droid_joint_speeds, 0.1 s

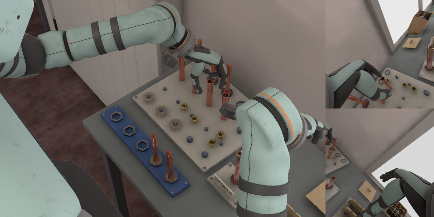R joints 31 13 -18 121 62 -142 86, 449 -130 269, 0 0 -100, 100 0 0, 81, tips 13 -10 103, 18 89 104, 3 90 105. L joints 30 32 -25 86 72 -71 28, 519 158 131, -11 -26 -96, -92 40 0, 24, tips 13 -14 105, 13 -65 106, 5 -36 62. Torso joints 376. Base. Camera 2 -404 998, 35 52 -78, 79 -61 -4

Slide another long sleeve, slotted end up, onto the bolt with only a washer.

[0.00, -0.01, 0.00, 0.01, 0.00, -0.02, 0.01, 0.00, 0.000, 0.000, 0.000, 0.000, 0.000, 0.000, 0.000, 0.000, 0.000, 0.23, -0.21, -0.05, -0.58, -0.05, 0.24, -0.32, 0.70, 0.000, 0.000, 0.000, 0.000, 0.000, 0.000, 0.000, 0.000, 0.000, 0.000, 0.000, 0.000, 0.00]
